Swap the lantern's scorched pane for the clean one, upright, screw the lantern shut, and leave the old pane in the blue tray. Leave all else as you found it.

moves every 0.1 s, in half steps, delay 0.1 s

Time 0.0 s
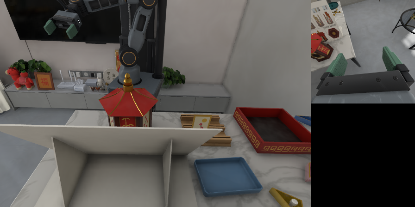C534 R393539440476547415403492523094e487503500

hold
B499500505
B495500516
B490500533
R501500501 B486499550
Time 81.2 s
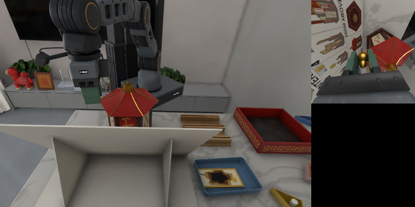C534 R462557345500600500464500593027e481516427

R575448565500400500500
R559466589501404499500
R540490601501422499500
R525512596501444499500
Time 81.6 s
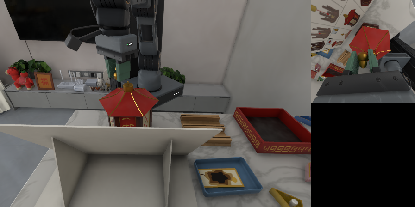C534 R474549359500600500417500556027e486507439

R511530569500470500500
R504536537501488501500
R501532513
R500520503
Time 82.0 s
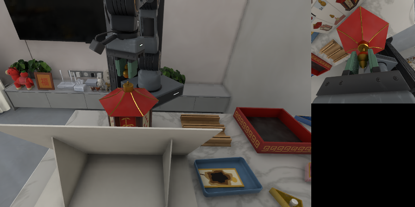C534 R476555371500600501408500538027e489501454

hold
hold
hold
R500510500499500499500
R500520500
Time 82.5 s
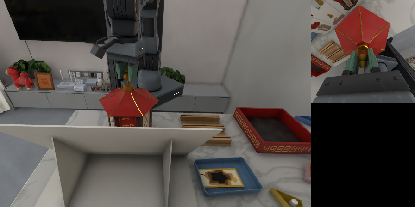C534 R476557371500600501408499538027e489501454

R499520501
R500516500501508499500
R500508500500550500500
R500504500500594500500
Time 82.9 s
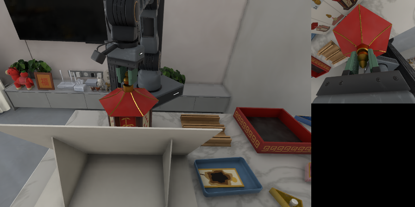C534 R476560371501600500408501540027e489501454

R500504500500618500500
R500504500500624500500
R500504500500626500500
R500504500501626499500
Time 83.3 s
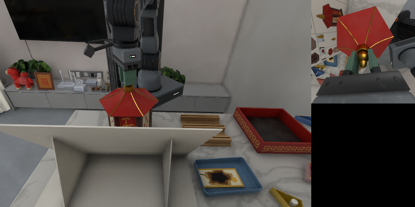C534 R476560371500600500461500592027e489501455

R500504500501626499500
R500504500500626500500
R500504500500624500500
R500504500501624499500
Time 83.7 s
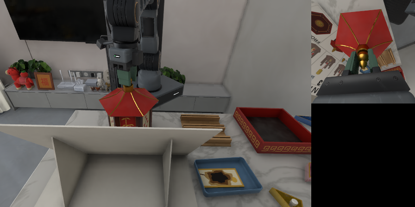C534 R476560371500600500547500588027e489501455

R500504500501626499500
R500504500501626499500
R500504500501626499500
R500504500501624499500
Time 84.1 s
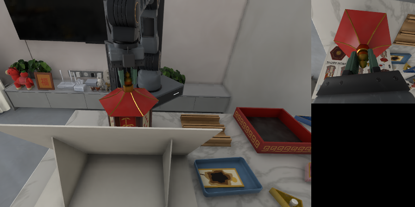C534 R476560371500600500598500519027e489501454

R500504500501624499500
R500504500500626500500
R500504500500626500500
R500504500500626500500
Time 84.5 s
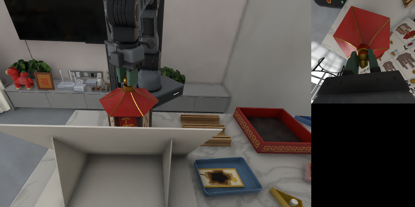C534 R476560371500600501576501435027e489501454

R500504500500626500500
R500504500500624500500
R500504500500624500500
R500504500500626500500
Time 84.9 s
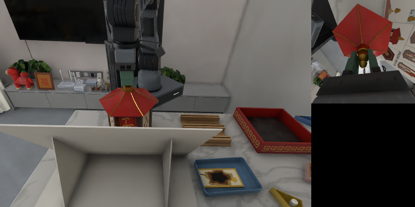C534 R476561371500600501498501400027e489501454

R500504500500626500500
R500504500500626500500
R500504500500626500500
R500504500500616500514
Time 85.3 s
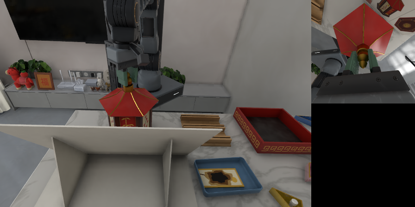C534 R476561371500600501421501439027e489501454

R500504500500576500510
hold
hold
R500500500500492500500
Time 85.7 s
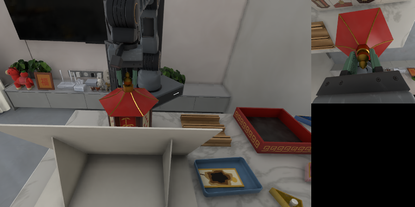C534 R476561371501600501400501490041e489501454

R500500500500454500500
R500500500500412500500
R500500500500388500500
R500500500500382500500
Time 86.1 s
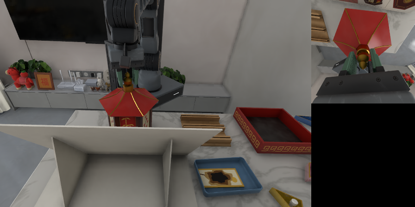C534 R476561371501600501408501460037e489501454

R500500500500382500500
R500500500499382499500
R500500500499382499500
R500500500500384500500
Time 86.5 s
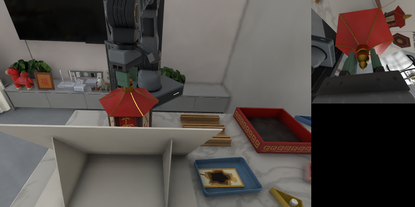C534 R476561371501600501480501402037e489501454

R500500500500384500500
R500500500500382500500
R499500499500382500500
R500500500500382500500
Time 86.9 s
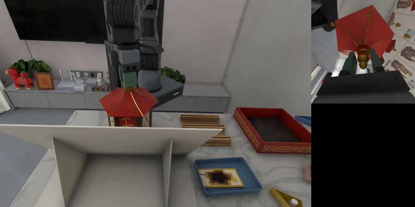C534 R476561371501600501551500414037e489501454

R500500500500382500500
R500500500500384500500
R500500500500384500500
R500500500500382500500
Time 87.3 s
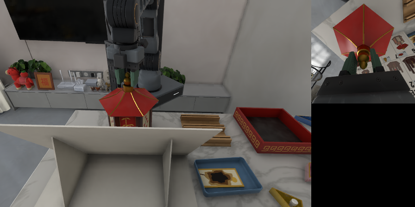C534 R476561371500600501598500481037e489501454

R500500500500382500500
R500500500500384500500
R500500500500384500500
R500500500500382500500
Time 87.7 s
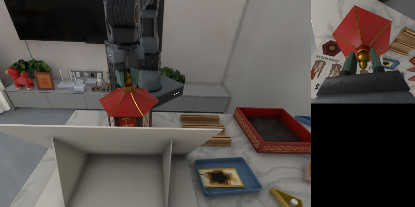C534 R476561371500600501580499560037e489501454

R500500500500382500500
R501500499499382499500
R500500500499382499500
R500500500500392500481
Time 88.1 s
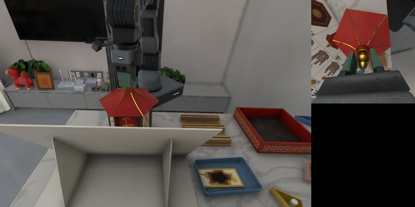C534 R476561371501600501508499600037e489501454

R500500500499430501500
hold
R500500500500496500500
hold
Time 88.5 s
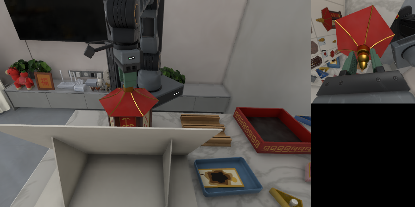C534 R476561371500600500457500590036e489501454

R500500500
hold
hold
R500500500500546500500
R500500500500594500500
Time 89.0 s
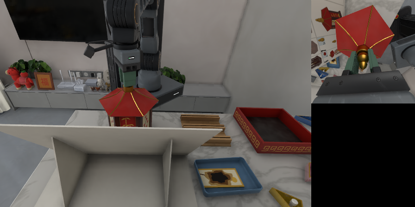C534 R476561371500600500457500590027e489501454

R500500500500616500500
R500500500500616500500
R500500500500616500500
R500500500500618500500
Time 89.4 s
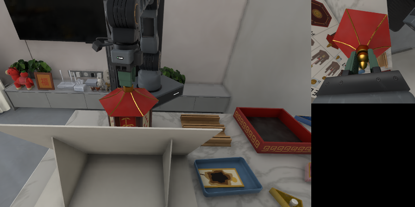C534 R476561371500600500539500592027e489501454

R500500500500618500500
R500500500500618500500
R500500500500618500500
R500500500500616500500
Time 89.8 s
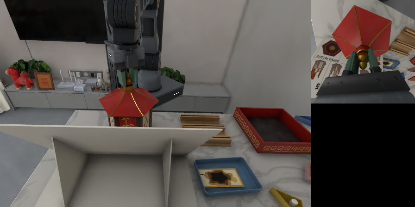C534 R476561371500600500595500532027e489501454

R500500500500616500500
R500500500500618500500
R500500500500618500500
R500500500500618500500
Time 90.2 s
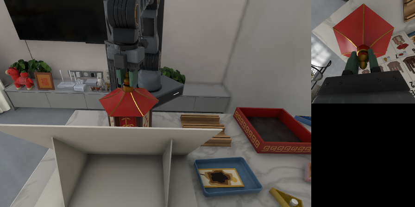C534 R476561371500600501592500460027e489501454

R500500500500618500500
R500500500500616500500
R500500500500616500500
R500500500500618500500
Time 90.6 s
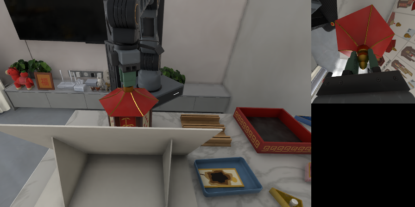C534 R476561371500600501531501405027e489501454

R500500500500618500500
R500500500500618500500
R500500500500618500500
R500500500500616500500
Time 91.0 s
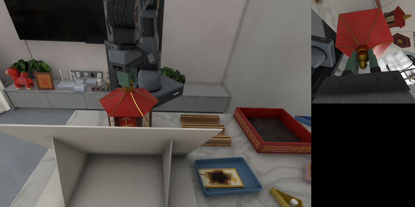C534 R476561371500600501450501414027e489501454

R500500500500616500500
R500500500500610500514
R500500500500572500510
hold
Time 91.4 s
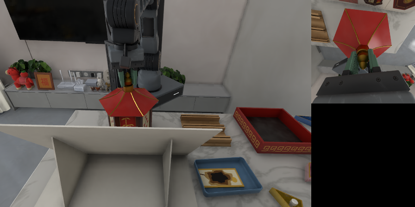C534 R476561371500600501402501478027e489501454

R500500500500504500500
R500500500500492500500
R500500500500452500500
R500500500500410500500
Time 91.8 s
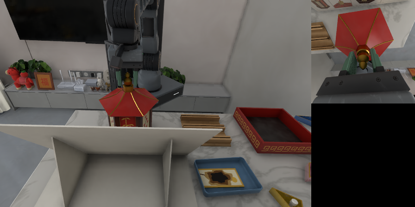C534 R476561371501600501401501489037e489501454

R500500500500388500500
R500500500500384500500
R500500500500382500500
R500500500500382500500
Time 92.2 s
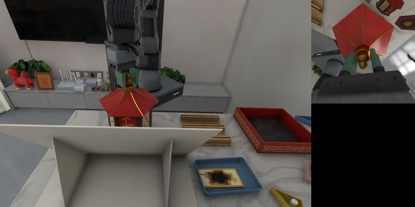C534 R476561371500600501433501426037e489501454

R500500500500382500500
R500500500500382500500
R500500500500382500500
R500500500500384500500
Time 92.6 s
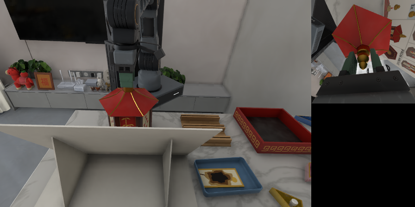C534 R476561371500600501511501401037e489501454

R500500500500384500500
R500500500500382500500
R500500500500382500500
R500500500500384500500
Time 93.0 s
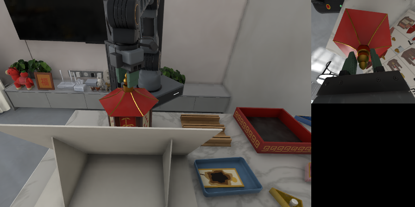C534 R476562371500600500582500442037e489501454

R500500500500384500500
R500500500500382500500
R500500500500382500500
R500500500500384500500
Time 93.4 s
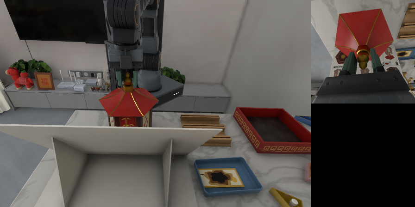C534 R476562371500600500597500522037e489501454

R500500500500384500500
R500500500500382500500
R500500500500382500500
R500500500500382500500
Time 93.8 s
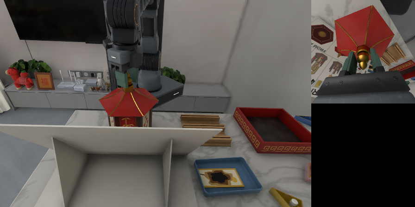C534 R476562371501600500538499592037e489501454

R500500500499382501500
R500500500499390501481
R500500500500430500500
hold
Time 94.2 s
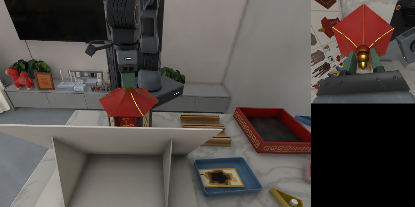C534 R476562371500600500468500595037e489501454

R500500500500496500500
hold
hold
hold
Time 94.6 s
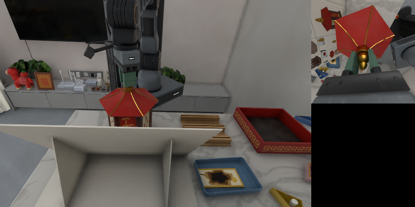C534 R476562371500600500457500590027e489501454

hold
R500498500500548500500
R500500500500594500500
R500500500500616500500
R500500500500616500500
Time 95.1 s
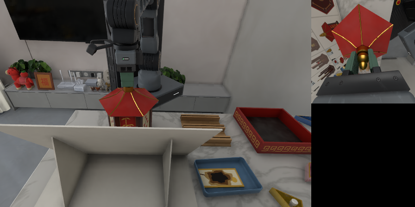C534 R476562371500600500498500600027e489501454

R500500500500616500500
R500500500500618500500
R500500500500618500500
R500500500500618500500
